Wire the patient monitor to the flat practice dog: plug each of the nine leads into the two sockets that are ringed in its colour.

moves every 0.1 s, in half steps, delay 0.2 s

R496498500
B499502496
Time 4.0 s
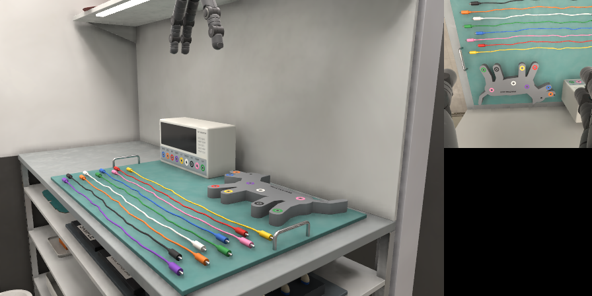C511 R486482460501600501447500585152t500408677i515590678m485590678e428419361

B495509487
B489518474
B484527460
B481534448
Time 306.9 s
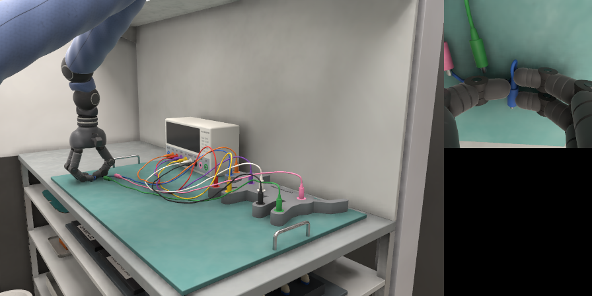C511 R394583531495600507422500437003t500480657i515504659m485508659e458442452

hold
R494500494
R494492496
R500478504498506498500t500521489i500485491e494488494
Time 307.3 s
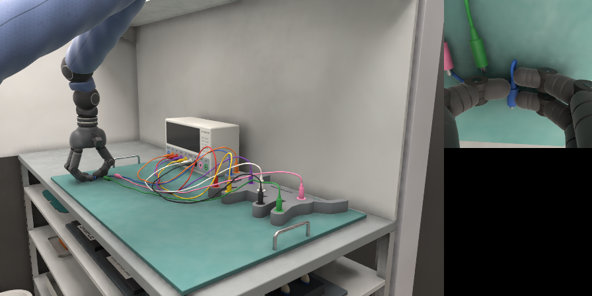C511 R393583531495600507422500437003t500480657i515504659m485507659e458442452

R510460518500516496500e486478492
R527450542498532494500t500517492i500487492m500488493e482478500
R543450561498548492500t500515493i500488493m500489494e476484516
R555462581496560490500t500517492i500486492m500487493e471494534
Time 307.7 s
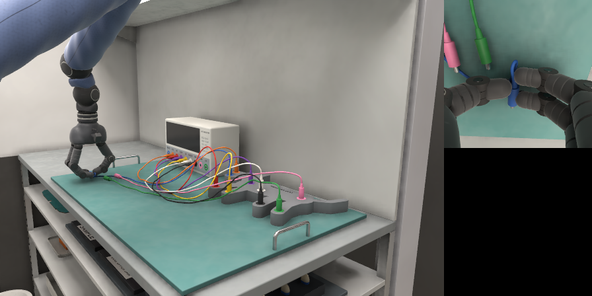C511 R395577533497600506418501443002t500481658i515505660m485508660e455438451

R564474593498568488500t500519489i500485490m500486491e465506553
R570488599498570486500t500521488i500483489m500484490e461520569
R572496599498570486500t500521487m500483489e457528577
R572502601498570486500e451538585
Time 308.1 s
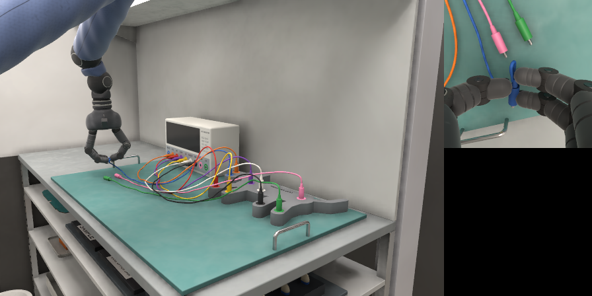C511 R408571551506600503401506484003t500482659i515505661m485509661e448438461

R574502601498572484500e445546591
R570504595498572484500e446554593
R565508585498570484500e443560591
R557512569498566484500e447564585
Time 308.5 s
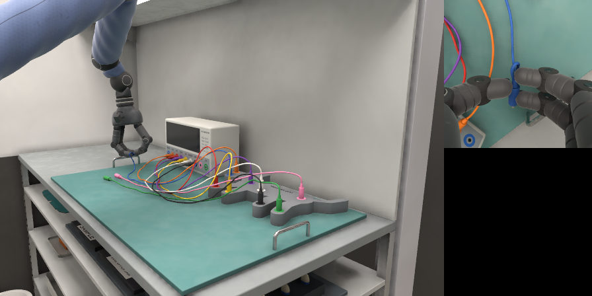C511 R424571571514599495407515535002t500482659i515505661m485509661e438447478

R547516551498558486500e447556573
R533514531500544490500e455536553
R520508518500528492500e463522535
R510502508500516494500e474512520
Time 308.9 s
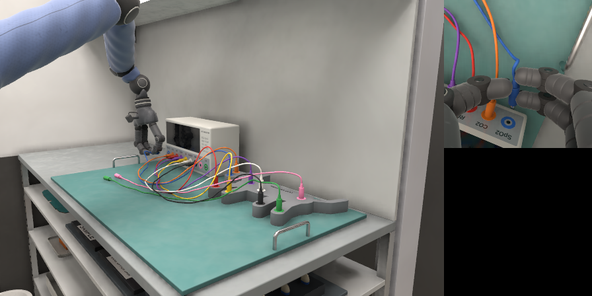C511 R436574584517597485434523571002t500482659i515505661m485509661e427456492

Rt500517490i500485491m500486491
Rt500516492i500486492m500488493
hold
hold
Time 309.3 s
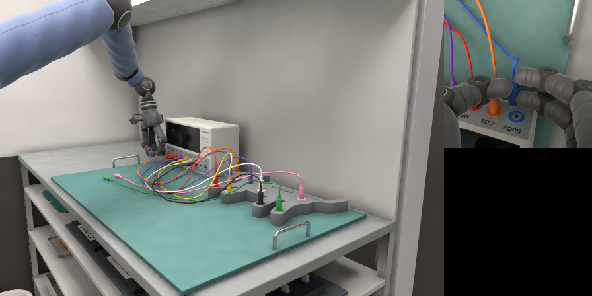C511 R438575586518597483442524578002t500482659i515505661m485509661e425457494

R496500504504496494500
R498502508508494488500
R500502510510494486500
R502500508510496488500
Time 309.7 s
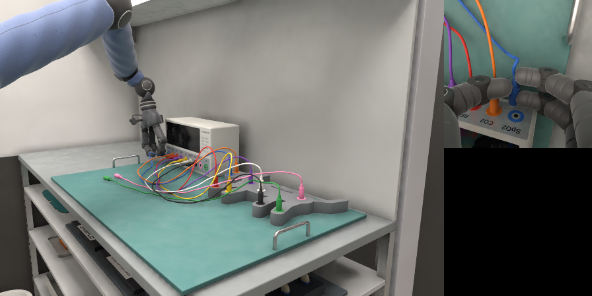C511 R438575587521597485441525577003t500482659i515505661m485509661e424456494

R504500508
R508498508502498498500
R510498508
R510496508
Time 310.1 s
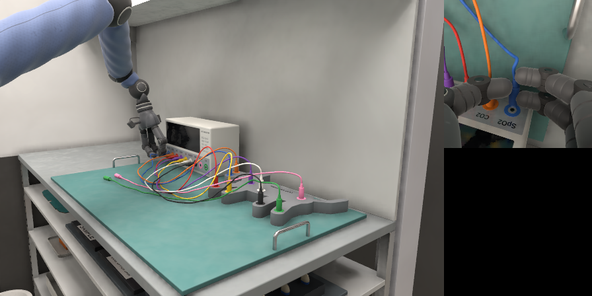C511 R440576589527596490441525577003t500482659i515505661m485509661e425455493

R510498508t500518490i500485490m500486492
R508498508t500519488i500483489m500485490
R508498508t500521487i500482488m500483489
hold
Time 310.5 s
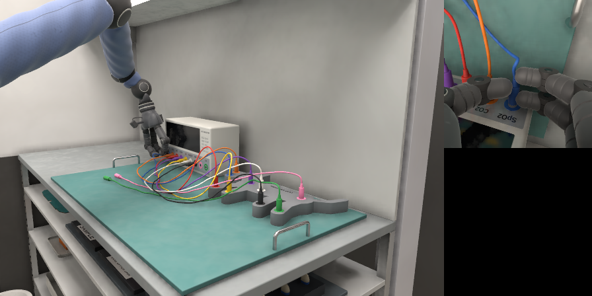C511 R442576590528596490441525577002t500482659i515506662m485508661e424456494

R502498502
R500496500
hold
R500498500
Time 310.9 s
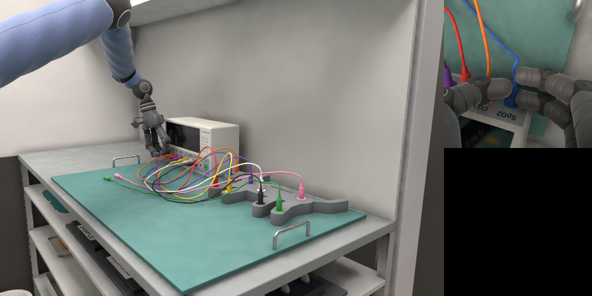C511 R442576591528596491441525577002t500482659i515505662m485508661e424457494

hold
hold
R498498500
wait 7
Rt500521487
Rt500517490i500487491m500488492
R500498500t500507495i500501495m500500496
Rt500498500i500513499m500510499
Rt500495500i500514498m500512499
Ri500513500m500512501
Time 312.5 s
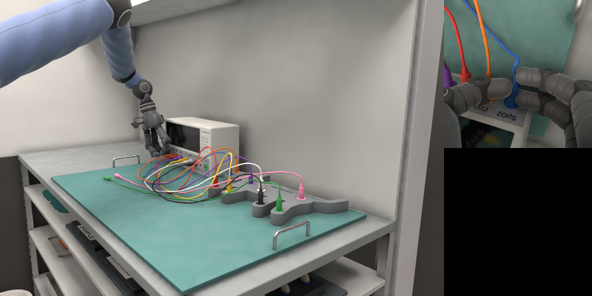C511 R442576590528596491441525577004t500482658i515508661m485510660e425457494

Rt500495501i500507500m500506501
Rt500497500i500502500m500502500
Rm500499500
Ri500499500
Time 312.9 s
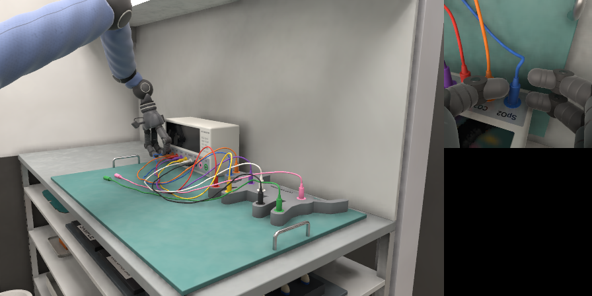C511 R443576591528596490441525577022t500477659i515522660m485521660e424457494

R496500498
R494496498t500500501
R494490498
R488480494500496500500t500501501
R478472486500488502500
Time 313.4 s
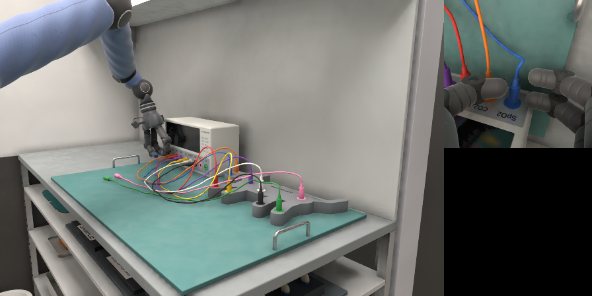C511 R442576591528596490441525577022t500476659i515521660m485521660e424456494

R466468471500474504500
R459470453498462506500t500501499
R457474435498450510500e539446435
R457484423496442512500e551448423
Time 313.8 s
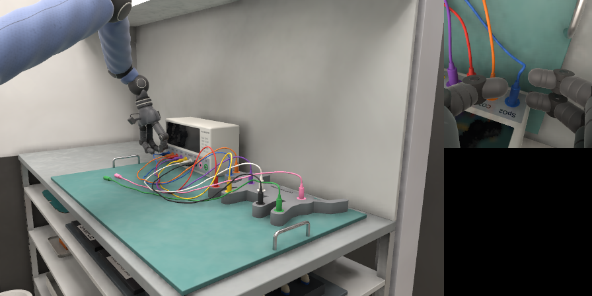C511 R437571586527596494431524568021t500477659i515521660m485520660e428448486

R461492411496436512500e561454415
R464498407496436514500e563464413
R466500405496436514500e561470411
R466502403496436514500e559476413
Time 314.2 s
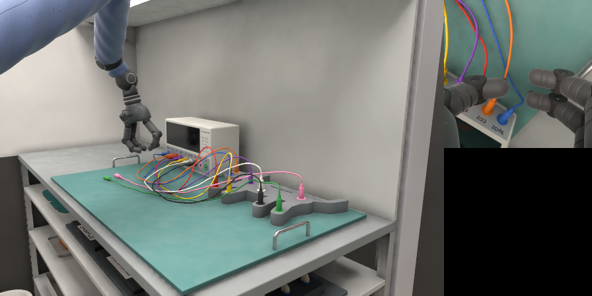C511 R429568570521598503407519532020t500478658i515521660m485520660e439436468

R466502405496434514500e555482417
R468502407496434514500
R471510414494434514500e571522429
R475516426494436512500e571536443
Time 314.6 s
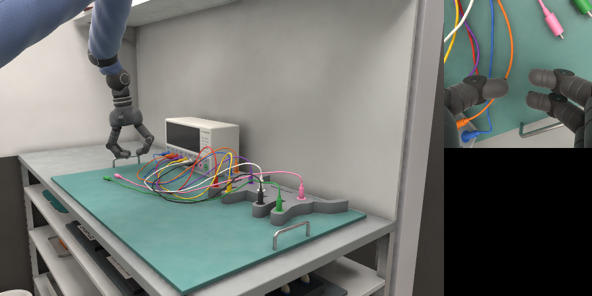C511 R422569550510599508402511485020t500478658i515521660m485520660e450431450

R483524446496442512500e553532461
R487526466496450510500
R492522484496464508500
R496518494498476506500
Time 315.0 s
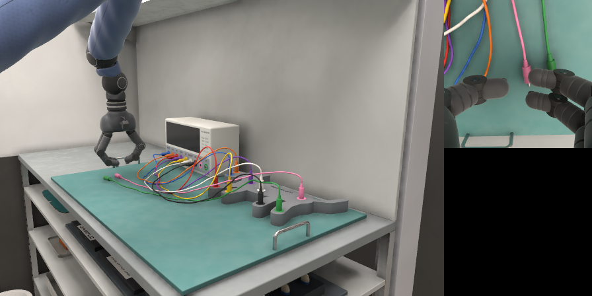C511 R418573536499600508417503444020t500478658i515521660m485520660e460436441

R498508500500488502500
hold
hold
R498506500490502504500
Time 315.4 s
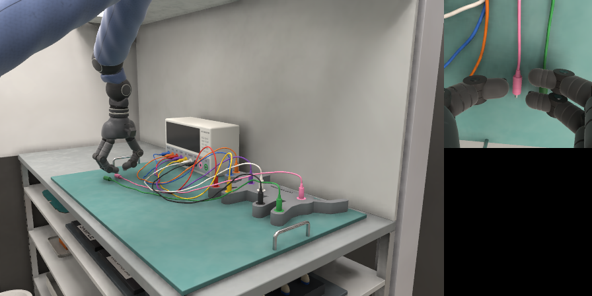C511 R417576535495600506427500432020t500478658i515521660m485520660e462438441

R500516500482502508500
R500524502486502506500
R498524502494500502500e514534520
R496518498e522538510
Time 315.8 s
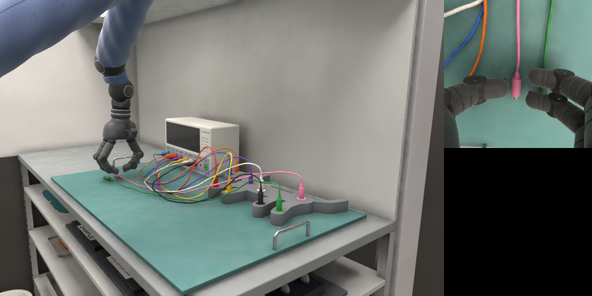C511 R417579535491600499426493433020t500478658i515521660m485520660e462441445

R498512498e522534504
Re514520502
hold
hold
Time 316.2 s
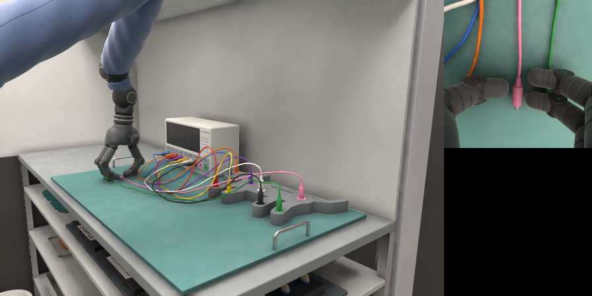C511 R417583535490600497427491433020t500478658i515521660m485520659e465446446

Rm500501501
Rt500504500i500496500m500497501
Rt500505500i500495500m500496501
R496500500i500495500m500496501
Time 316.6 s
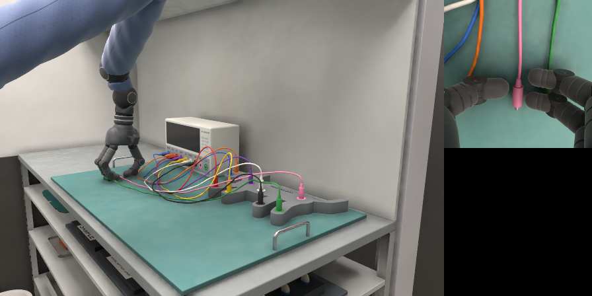C511 R417583535490599497427491433020t500478658i515521660m485520659e465446446

Rt500504500i500495500m500496500
Ri500495500m500496500
Rt500503500i500495500m500496501
Rt500499500i500495500m500501501
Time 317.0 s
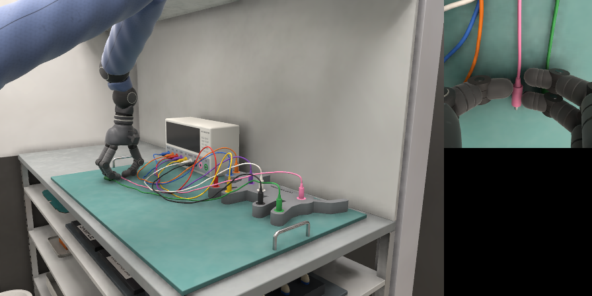C511 R417583535490599497427491433008t500483658i515515660m485514659e465446446

Ri500495500
Ri500495500
Ri500495500
Ri500495500
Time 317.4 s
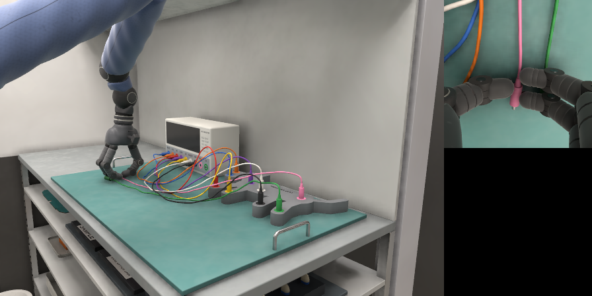C511 R417583535490599497427491433005t500483659i515509660m485513659e465446446

Rt500504499i500498499m500498500
Rt500505498i500498498
hold
hold
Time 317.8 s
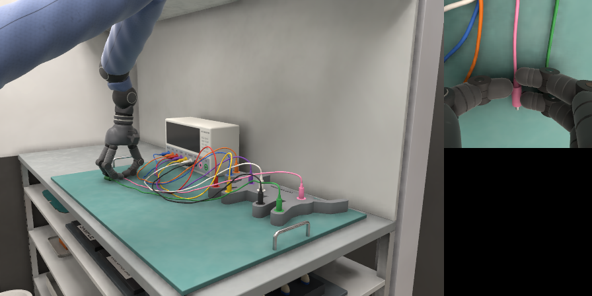C511 R417582535490599497427491433004t500483659i515506660m485513659e465446446

hold
hold
hold
hold
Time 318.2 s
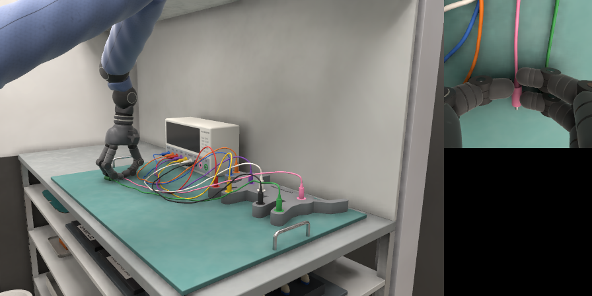C511 R417582535490599497427491433004t500484658i515507660m485513659e465446446

R498502500
R498504500
hold
hold
hold
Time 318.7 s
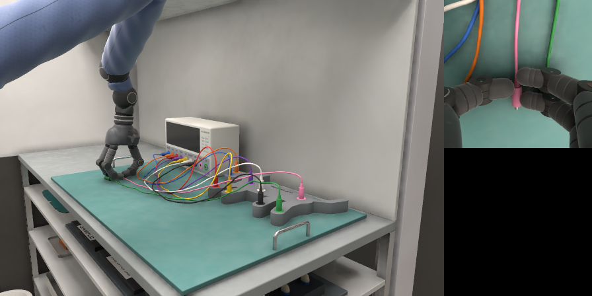C511 R417583535490599497427491433004t500484658i515507660m485513659e465447447

hold
hold
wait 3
R498506498
hold
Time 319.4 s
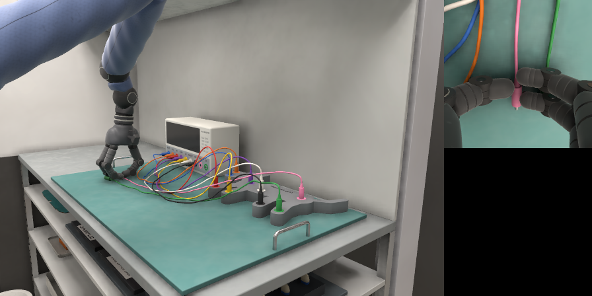C511 R417583535490599497427491433004t500484658i515507660m485513659e465447447

hold
hold
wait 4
R498500498
R498492498500502498500
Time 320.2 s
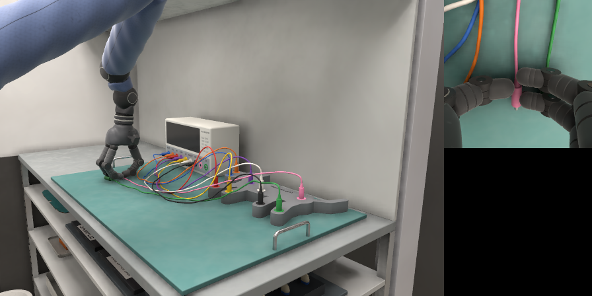C511 R417583535490599497427491433003t500484658i515507660m485513659e466447446

R504476500502508498500
R514460500502516500500
R532452497500528502500t500504499m500497499
R546454497500542504500t500504498i500496498m500497498e523500454
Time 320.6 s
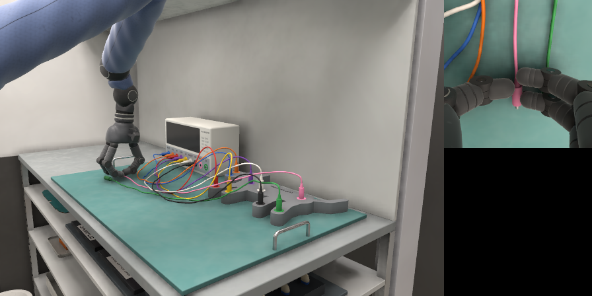C511 R419578535490599498423491437003t500484658i515507660m485514660e466445443

R562462499500554504500t500505498m500496498e533510445
R574474499500560506500i500495498e541522443
R584486499500564506500m500495498e547534443
R588496497500566506500t500506497i500494497e545538445
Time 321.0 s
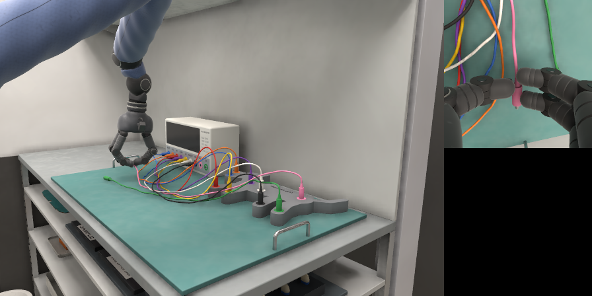C511 R432571535486599503406488469003t500485658i515507660m485514660e473447432

R588500497500566506500t500507497m500494498e543540445
R584500497500566506500t500507496i500494496m500494497e539540449
R582502501500566504500t500508496i500493497m500493497e535540455
R578504503502566504500i500492496m500493496e531542461
